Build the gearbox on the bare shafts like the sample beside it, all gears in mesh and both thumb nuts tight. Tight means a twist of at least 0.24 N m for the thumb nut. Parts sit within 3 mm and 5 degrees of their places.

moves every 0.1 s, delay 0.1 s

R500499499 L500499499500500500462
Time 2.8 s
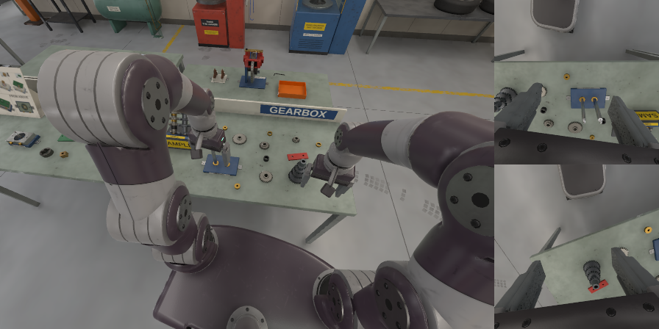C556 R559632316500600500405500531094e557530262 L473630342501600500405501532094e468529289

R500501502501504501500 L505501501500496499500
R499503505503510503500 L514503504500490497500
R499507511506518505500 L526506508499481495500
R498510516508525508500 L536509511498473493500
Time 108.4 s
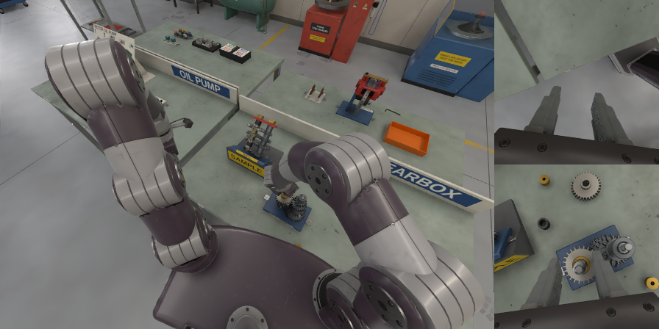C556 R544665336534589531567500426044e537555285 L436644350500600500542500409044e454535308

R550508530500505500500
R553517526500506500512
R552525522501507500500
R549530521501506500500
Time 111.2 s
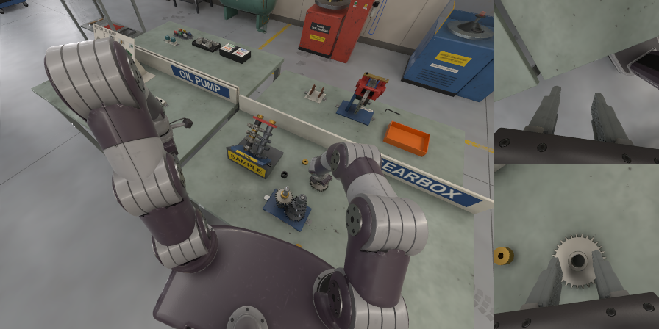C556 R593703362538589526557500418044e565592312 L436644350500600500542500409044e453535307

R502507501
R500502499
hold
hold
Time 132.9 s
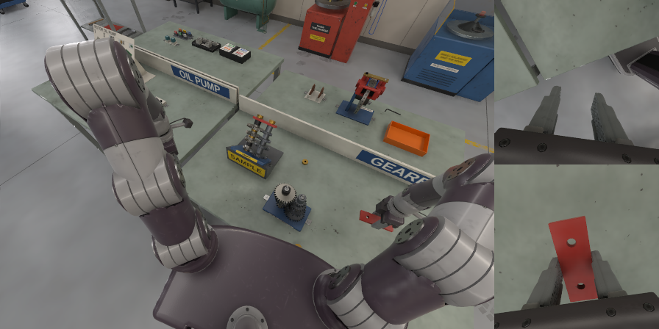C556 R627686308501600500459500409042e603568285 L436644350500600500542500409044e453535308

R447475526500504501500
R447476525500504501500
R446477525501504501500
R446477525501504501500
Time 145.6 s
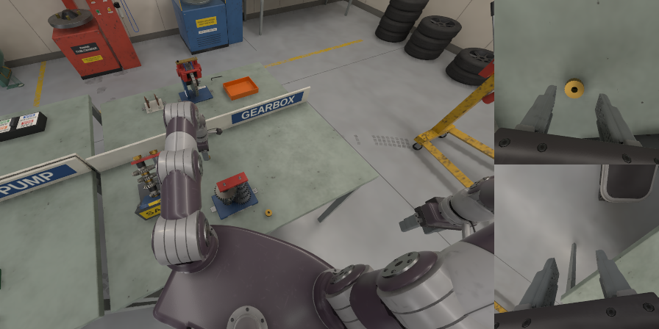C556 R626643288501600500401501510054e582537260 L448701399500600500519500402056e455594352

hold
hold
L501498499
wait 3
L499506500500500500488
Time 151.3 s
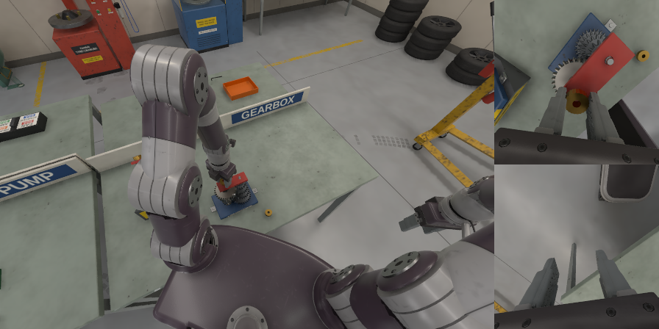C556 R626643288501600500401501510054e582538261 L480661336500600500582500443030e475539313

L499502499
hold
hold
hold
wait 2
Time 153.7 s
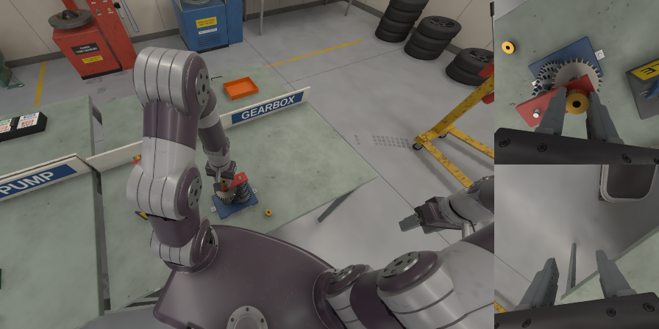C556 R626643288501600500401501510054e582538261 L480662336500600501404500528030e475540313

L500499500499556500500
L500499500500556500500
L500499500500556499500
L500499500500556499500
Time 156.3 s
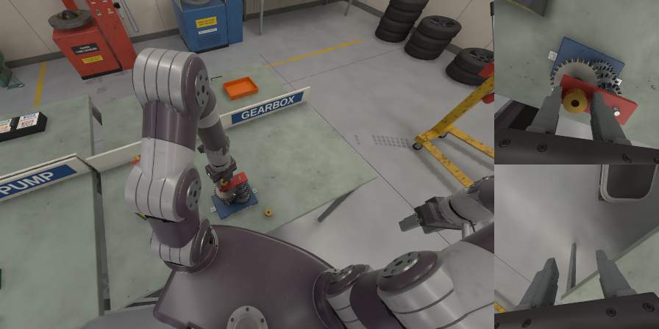C556 R626643288501600500401501510054e582538261 L480662336500600500572500569041e474540313

L499500499500443501500
L499500499500443500500
L500499499500442500500
L500499499500442500500
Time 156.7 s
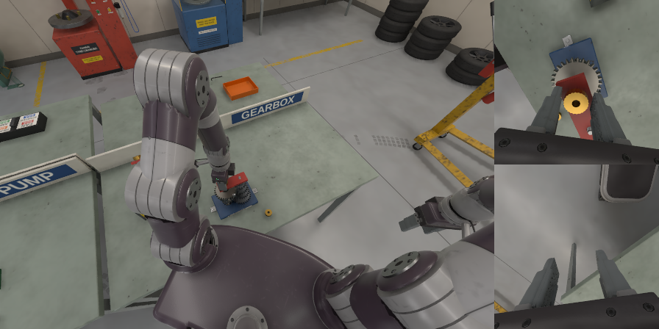C556 R626643288501600500401501510054e582538261 L480662336500600500498500600041e475540313

L499499499500443501500
L499500499500443501500
L499500500500443500500
L499499500500442500500
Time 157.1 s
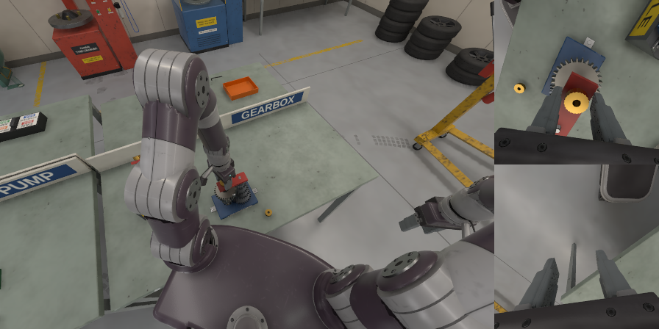C556 R626643288501600500401501510054e582538261 L480662336500600500425500566041e475540313

L499499499500442500500
L500499499501443501500
L500500499501443501500
L500499499500443500500
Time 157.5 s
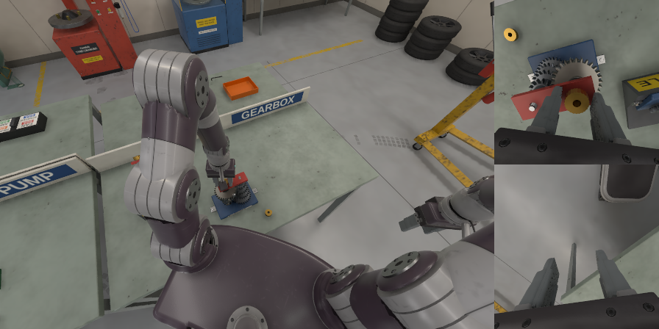C556 R626643288501600500401501510054e582538261 L480662336500600500401500489041e475540313

L499499499500442500500
L499499500500442500500
L499500500500443500500
L499500499500443500500
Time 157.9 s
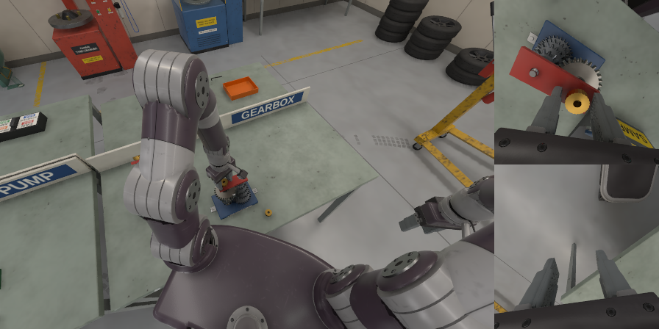C556 R626643288501600500401501510054e582538261 L480662336500600499441500419041e475540313

L499500499501443501500
L499499499501443501500e501499502
L500499499500442500500
L500499499500442500500
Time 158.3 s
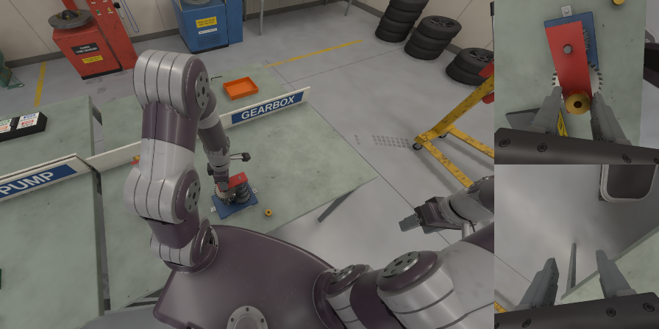C556 R626643288501600500401501510054e582538261 L480663336500600500519500402041e475541313

L499500499500443501500
L499499499500447501500
L499499499501466500500
L499499499501486500500
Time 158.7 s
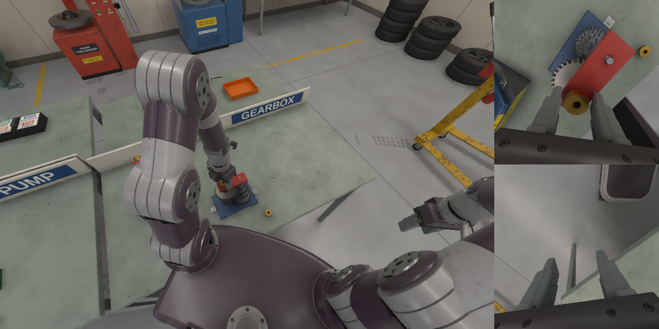C556 R626643288501600500401501510054e582538261 L480663336500600499584500446041e475541313

hold
hold
L500500499500524500460
L500500499500547500500
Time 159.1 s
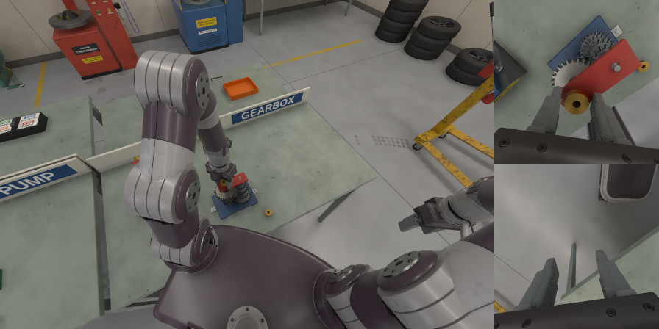C556 R626643288501600500401501510054e582538261 L480663336500600500590500457041e475541313

L499500499500557499500
L499499499499557499500
L499499500499558500500
L499499500500558500500
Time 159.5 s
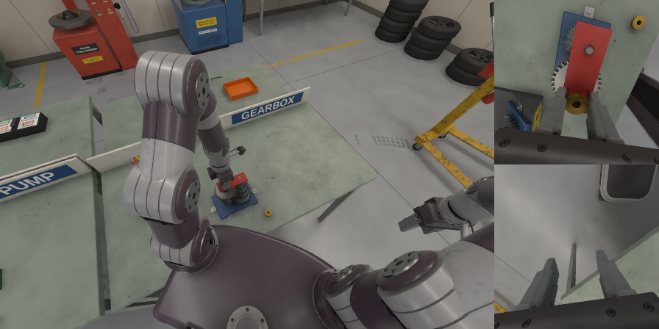C556 R626643288501600500401501510054e582538261 L480663336500600500538500408031e475541313

L499499500500557499500
L499499500499557499500
L499499500499557499500
L499499500500558500500
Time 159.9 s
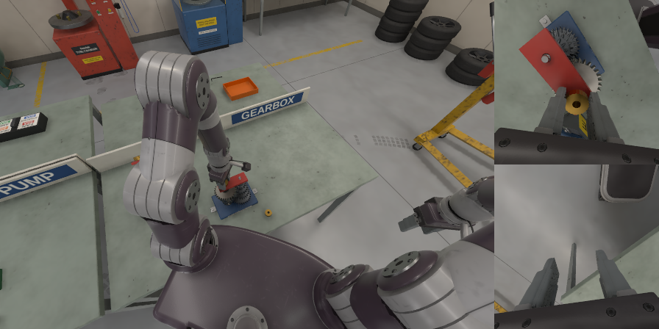C556 R626643288501600500401501510054e582538261 L480663336500600500458500409031e475541313

L499499501500558500500
L499499501500558499500
L499500501500557499500
L500500501500557500500
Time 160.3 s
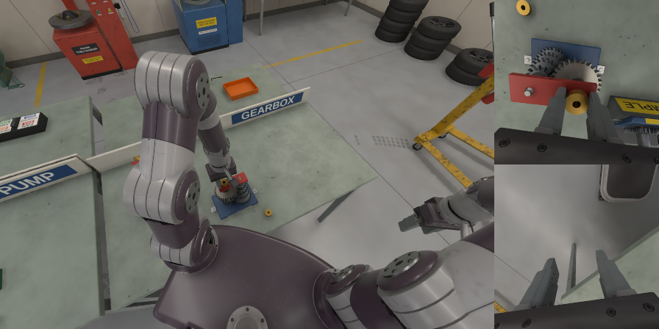C556 R626643288501600500401501510054e582538261 L480663336500600500404500471031e475541313

L500500501500557500500
L500500501500558499500
L500500501500558499500
L500500501500558499500
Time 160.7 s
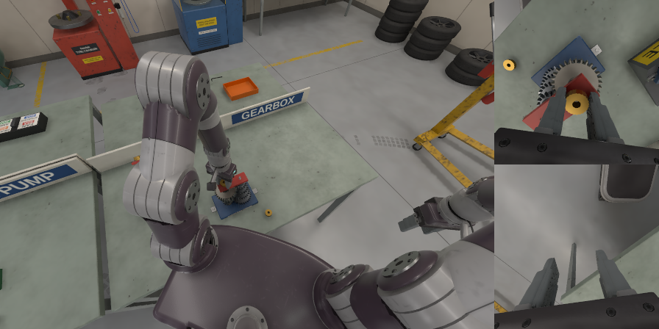C556 R626643288501600500401501510054e583538261 L480663336500600500413500550031e475541313

L500499501500557499500
L501499500499557499500
L501499500499558499500
L501500500500558499500
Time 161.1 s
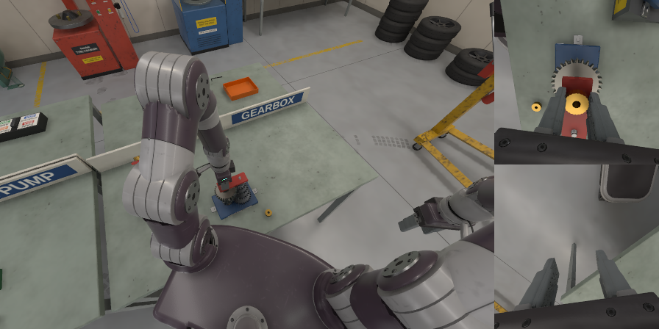C556 R626643288501600500401501510054e583538261 L480663336500600500478500598031e475541313

L501500500500557499500
L501500500500557500500
L501500500500558499500
L501500500499558499500
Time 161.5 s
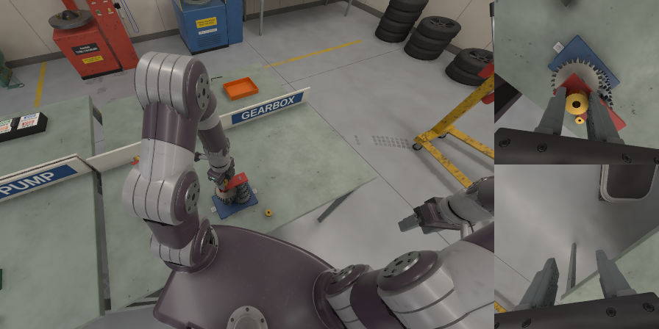C556 R626643288501600500401501510054e583538261 L480663336500600500557500582031e475541313

L500500499499558500500
L500500499500554499500
L500499499500534499500
L500499499500513500500
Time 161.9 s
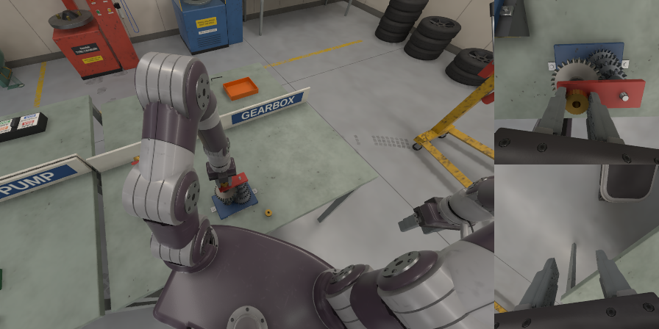C556 R626643288501600500401501510054e582538261 L480664336500600500599500515031e475541313

hold
hold
L500499499500477500510
L500499499500454500500
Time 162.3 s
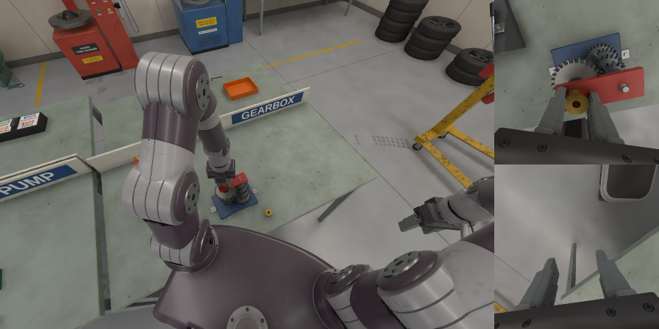C556 R626643288501600500401501510054e583538261 L480664336500600500600500503031e475541313

L500500499500443500500
L499500499500442500500
L499499499500442501500
L499499500500443501500
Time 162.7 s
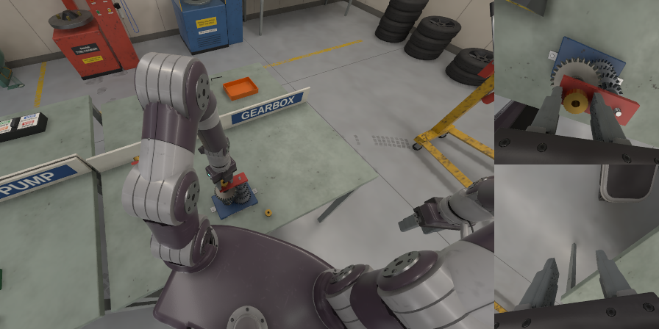C556 R626643288501600500401501510054e582538261 L480664336500600500573500569041e474541313

L499500500501443501500
L499500499501442500500
L500499499500442500500
L500499499500443500500
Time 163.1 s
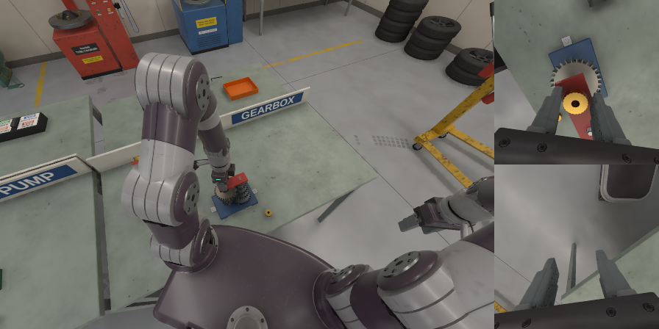C556 R626643288501600500401501510054e582538261 L480664336500600500499500600041e475541313

L499500499500443500500
L499500499500442500500
L499499499500442500500
L499499499500443501500
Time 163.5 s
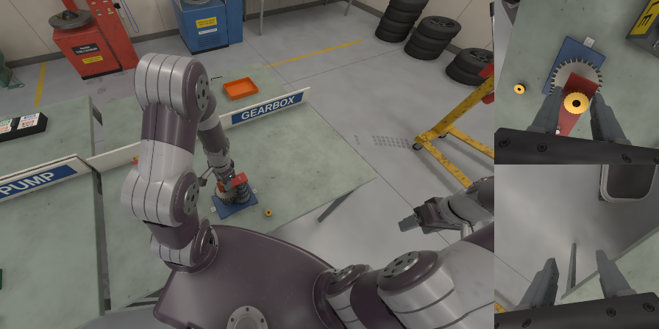C556 R626643288501600500401501510054e582538261 L480664336500600500425500567041e474541313

L499499499500443501500
L500500499500443500500
L500500499500442500500
L499499500500442500500
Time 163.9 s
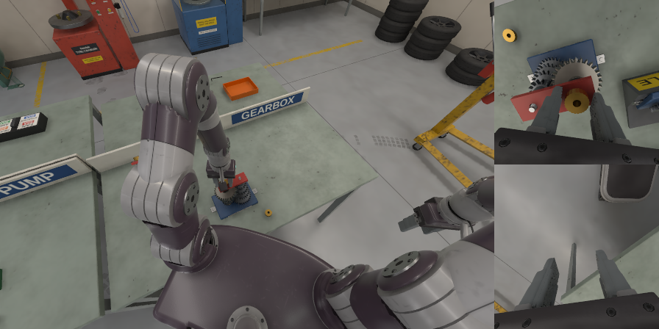C556 R626643288501600500401501510054e582538261 L480664336500600500400500490041e475542313

L499499500501443500500
L499499500501443501500
L500499499500442501500
L500499499500442500500
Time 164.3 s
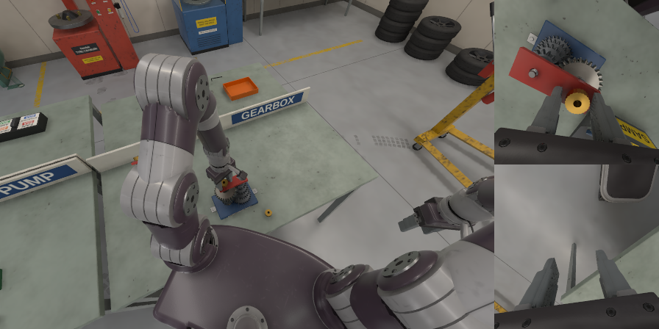C556 R626643288501600500401501510054e582538261 L480664336500600500440500420041e475542312

L500500499501443500500
L499500499501443500500
L499499499500443500500
L499499499500442500500
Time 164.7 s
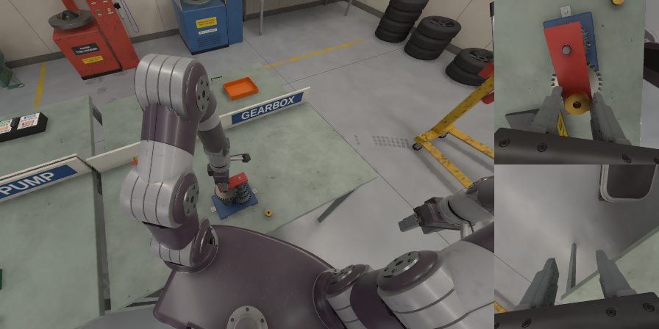C556 R626643288501600500401501510054e582538261 L480664336500600500518500402041e475542312

L499499500500442501500
L499500499500446501500
L500500499500466500500
L500500499500487500500
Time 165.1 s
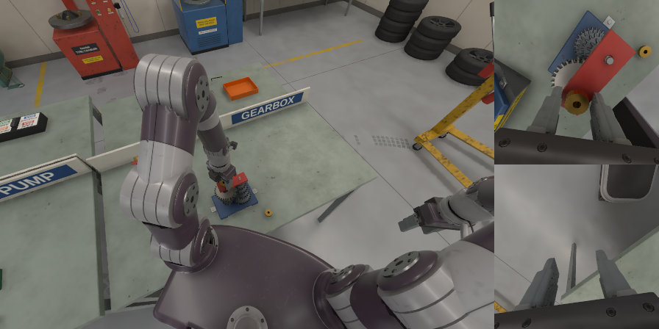C556 R626643288501600500401501510054e582538261 L480664336500600499584500446041e474542312

hold
L499499499
hold
hold
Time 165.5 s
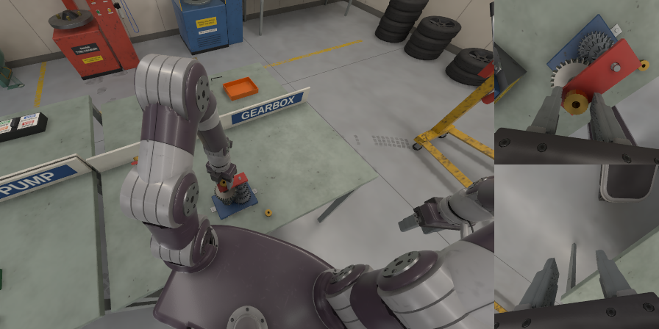C556 R626643288501600500401501510054e582538261 L480664336500600499590500456041e475542312

hold
L498500499
hold
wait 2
L500499499501522500460
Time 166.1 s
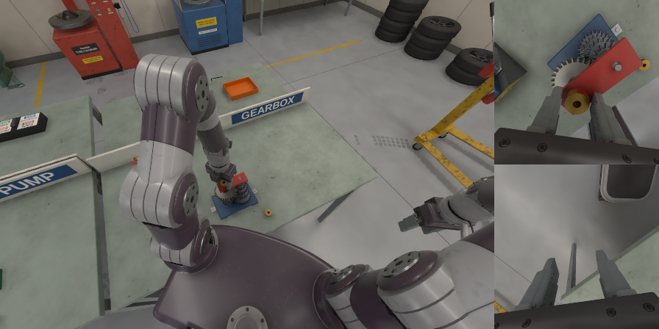C556 R626643288501600500401501510054e582538261 L479664336500600499590500455041e474542312

L500499499500545500500
L499499499500557499500
L499499499500558499500
L499499499500557499500
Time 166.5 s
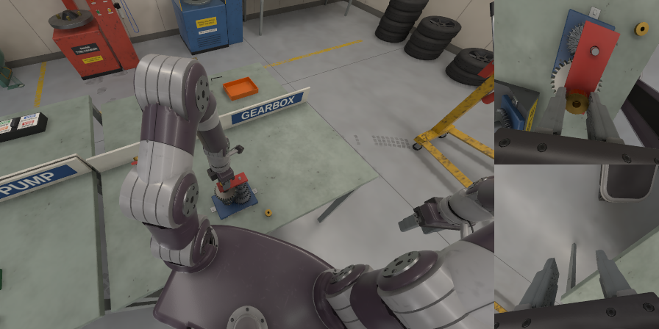C556 R626643288501600500401501510054e582538261 L479664336500600500547500412031e474542312

L499499499499557500500
L499499499499557500500
L499499499499558499500
L499499499499557499500
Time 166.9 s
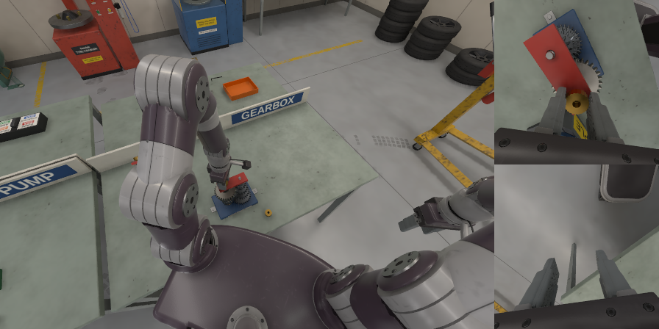C556 R626643288501600500401501510054e582538261 L479664336500600500468500405031e474542312

L499499499499557500500
L499499499500558500500
L499499499500558500500
L499499499499557500500
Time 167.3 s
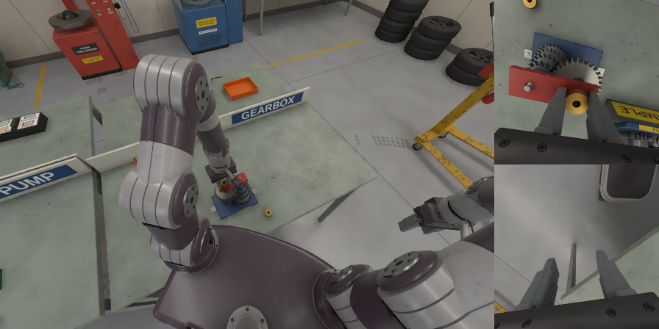C556 R626643288501600500401501510054e582538261 L479664336500600500408500460031e474542312

L499499499499557500500
L499499499500557500500
L499499499500558499500
L499499499500558499500
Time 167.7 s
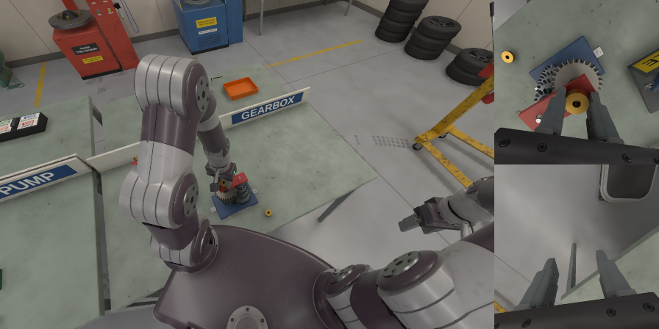C556 R626643288501600500401501510054e582538261 L479664336500600500408500540031e474542312

L499499499500557499500
L499499499500557500500
L499500499500557500500
L499500499499557499500
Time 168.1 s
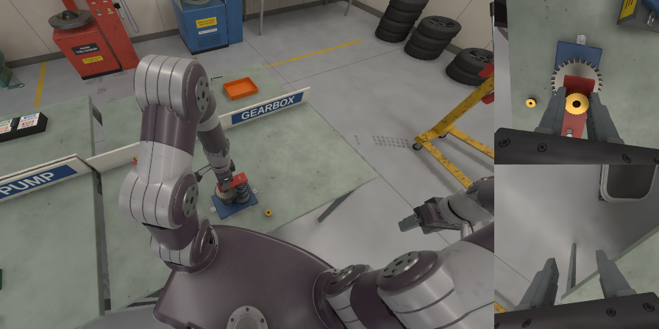C556 R626643288501600500401501510054e582538261 L479664336500600500467500594031e474542312

L499500499499557500500
L499500499499558500500
L499499499499558500500
L499499499499557499500
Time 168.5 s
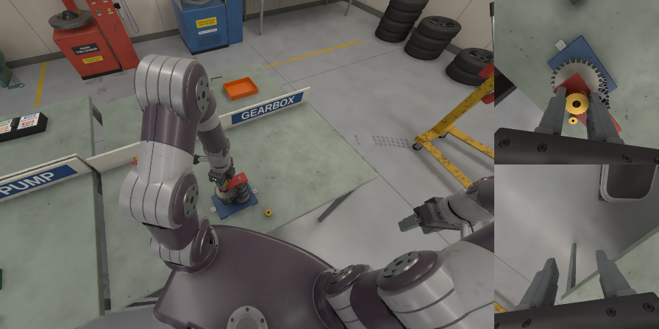C556 R626643288501600500401501510054e582538261 L479664336500600500547500588031e474542312

L499500499499557499500
L499500499500558500500
L499499499500554500500
L499499499500534500500
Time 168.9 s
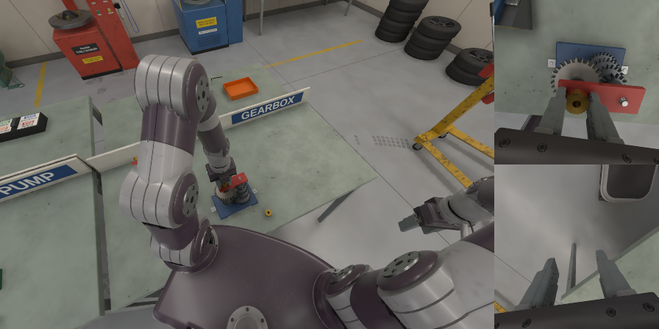C556 R626643288501600500401501510054e582538261 L479664336500600500597500526031e474542312

L499499499500514500500
hold
hold
L499499499500476500510
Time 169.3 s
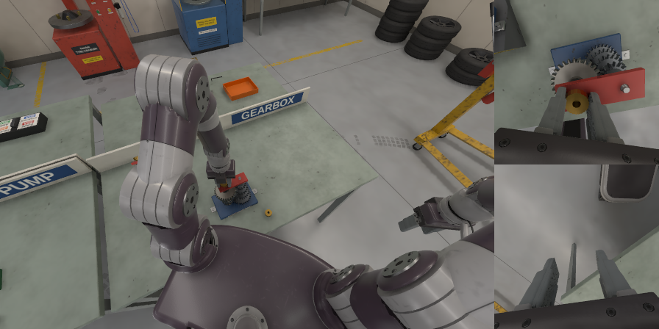C556 R626643288501600500401501510054e582538261 L479664336500600500600500505031e474542312

L499499499500453500500
L499499500500443500500
L499500500500443500500
L500500499500443501500
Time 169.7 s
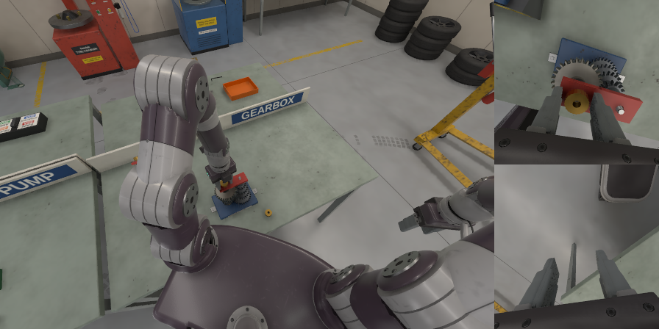C556 R626643288501600500401501510054e582538261 L479664336500600500578500562041e474542312

L500500499500443501500
L499499499500443501500
L499499499501442500500
L499499499501442500500
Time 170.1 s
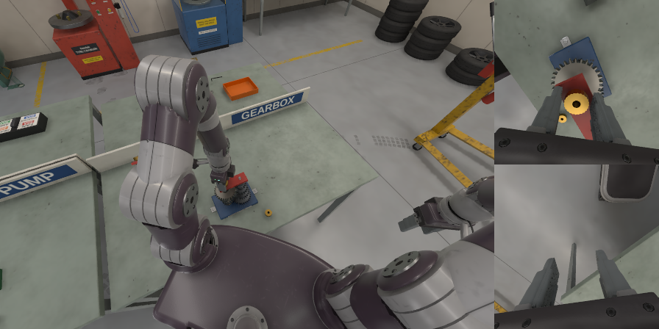C556 R626643288501600500401501510054e582538261 L479664336500600499507501600041e474542312

L499500499500443500500
L499500499500443500500
L500500499500443501500
L500499499500443501500
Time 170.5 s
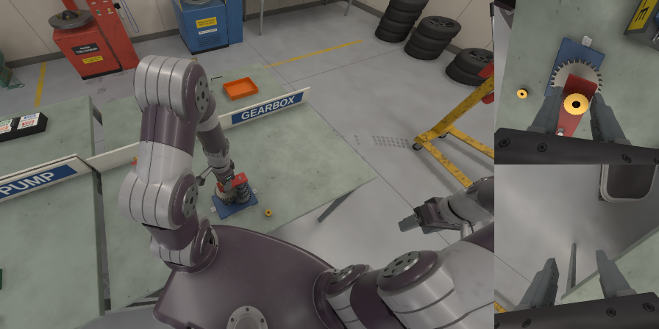C556 R626643288501600500401501510054e582538261 L479664336500600500431500573041e474542312

L499499499500443500500
L499499499500442500500
L499500500500442500500
L500500500500443500500
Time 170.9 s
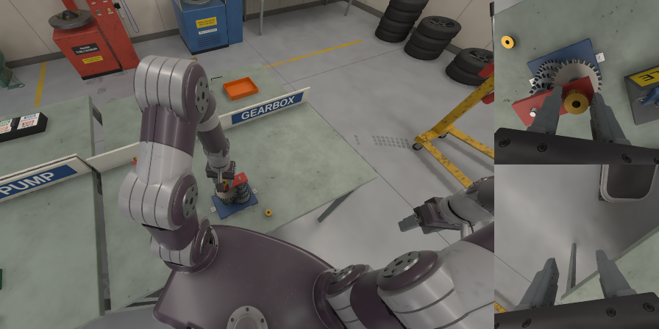C556 R626643288501600500401501510054e582538261 L479664336500600499400500499041e474542312

L500499500501443500500
L499499499501443500500
L499499499500442500500
L499499499500442500500
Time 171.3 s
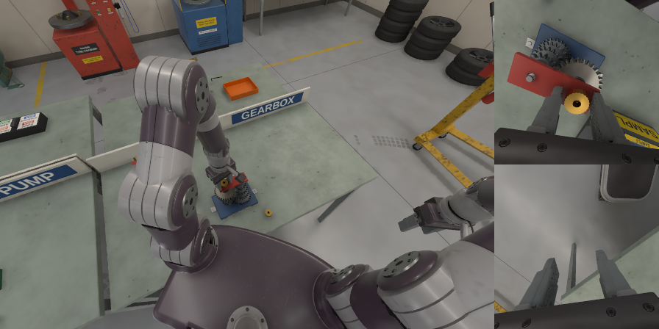C556 R626643288501600500401501510054e582538261 L479664336500600500433500426041e474542312

L499499500500443501500
L500500499500443501500
L500500499500443500500
L499499499501443500500
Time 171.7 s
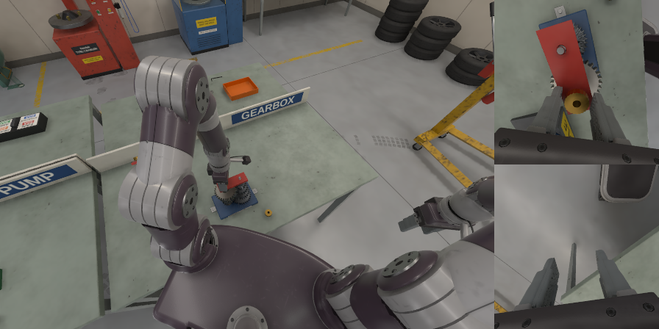C556 R626643288501600500401501510054e582538261 L480664336500600499509499400041e474542312

L499499500501443501500
L499499500500442501500
L500500499500446500500
L500500499501466500500
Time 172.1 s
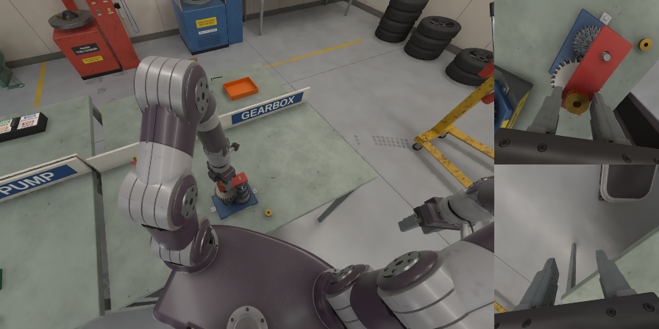C556 R626643288501600500401501510054e582538261 L479664336500600499579500439041e474542312

L499499499500487500500
L499499499500498500500
hold
hold
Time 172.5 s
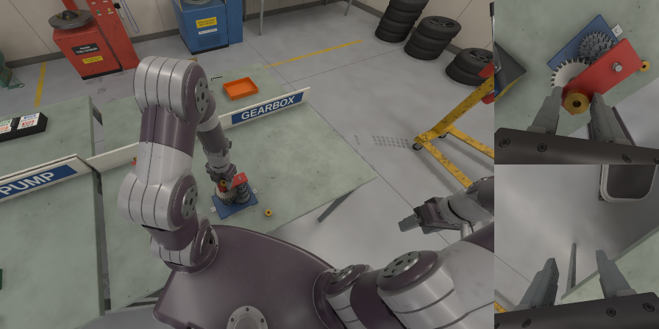C556 R626643288501600500401501510054e582538261 L479664336500600500590500457041e474542312

L499499500500523500460
L499499500500546500500
L499500499500557499500
L499500499500558499500
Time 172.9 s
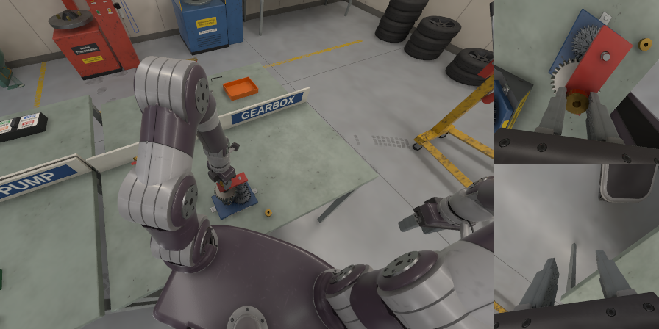C556 R626643288501600500401501510054e582538261 L479664336500600500565500424030e474542312

L499500499500557499500
L499500499499557499500
L499500499499558500500
L499500499499558500500
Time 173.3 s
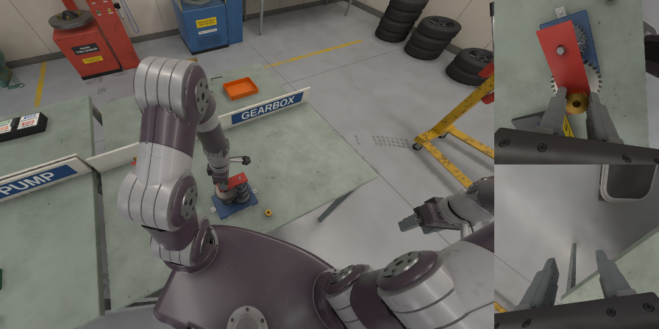C556 R626643288501600500401501510054e582538261 L479664336500600500488500401030e474542312

L499500499499557499500
L499500499499557499500
L499500499499558500500
L499500499500558500500
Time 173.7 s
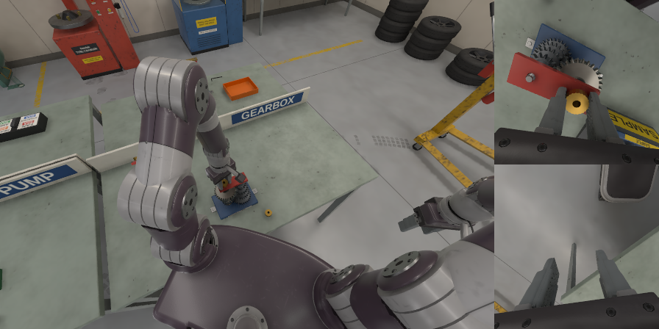C556 R626643288501600500401501510054e582538261 L479664336500600500419500441030e474542312

L499500499499557500500
L499500499499558500500
L499500499500558500500
L499500499500558500500
